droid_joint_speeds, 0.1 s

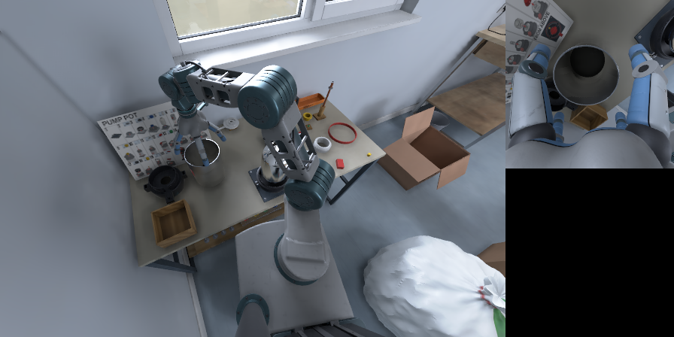R joints 14 -64 27 82 0 71 -143, 501 293 233, 0 -1 -100, -97 -22 0, 160, tips 0 -94 157, 94 0 157, 0 94 157, -94 0 157. Torso joints 585. Base. Camera 9 154 784, 53 -8 -84, -14 -99 0

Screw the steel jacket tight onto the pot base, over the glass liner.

[-0.03, 0.10, 0.19, -0.03, -0.17, -0.12, 0.03, 0.00, 0.000, 0.000, 0.000, 0.000, 0.000, 0.000, 0.000, 0.000, 0.000, 0.000, 0.000, 0.000, 0.000, 0.000, 0.000, 0.00]
